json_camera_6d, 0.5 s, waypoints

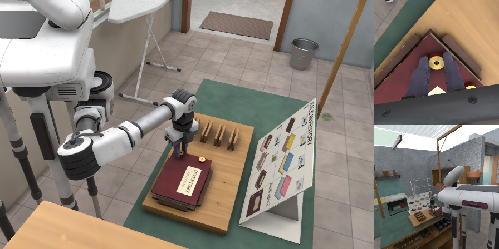R -23 96 1163, -5 76 65, 77 -38 51, 21. Camera 916, 6 -76 -65
{"arm": {"position": [-0.023, 0.096, 1.163], "rotation": [-0.638, -0.524, 0.565, 0.769, -0.384, 0.512], "gripper": 0.021}}

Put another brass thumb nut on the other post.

{"arm": {"position": [-0.024, 0.098, 1.163], "rotation": [0.490, -0.544, 0.681, 0.870, 0.356, -0.342], "gripper": 0.016}}
